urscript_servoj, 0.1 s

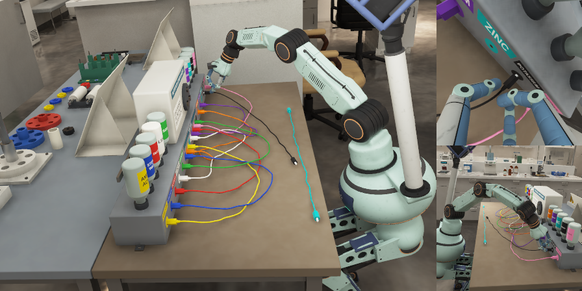R joints 61 40 55 41 60 7, 477 -567 67, 52 -11 -85, 12 -97 20, 21, tips 0 -23 147, -10 -6 127, -18 11 147. Torso joints 12. Base. Camera 560 1313 767, -4 -88 -47, -99 9 -9
servoj([1.0603, 0.7068, 0.9573, 0.7197, 1.0444, 0.1137])
rq_move(217)
set_thumb([0.000, -0.023, 0.147])
set_index([-0.010, -0.006, 0.127])
set_middle([-0.018, 0.011, 0.147])
set_torso([0.012])
set_base([0.000, 0.000, 0.0000])

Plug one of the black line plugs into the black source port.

servoj([1.0695, 0.7154, 0.9287, 0.6975, 1.0925, -0.2388])
set_thumb([0.000, -0.023, 0.146])
set_base([0.000, 0.000, 0.0002])
